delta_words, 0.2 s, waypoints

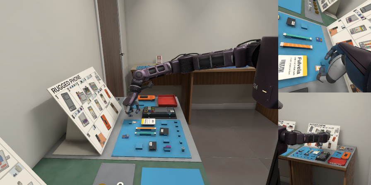R -40 371 735, 15 99 -8, -65 4 -76, 14, tips 14 21 91, 15 58 92, 5 37 62, -8 34 55, -18 33 50. Base. Camera 411, -1 32 95, 100 4 0

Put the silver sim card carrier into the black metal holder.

R down 8 away 1 tipaway 1 ccw 9 tipleft 3 open 1t500500500i500500500m500500500r500500500l500500500 B500500500
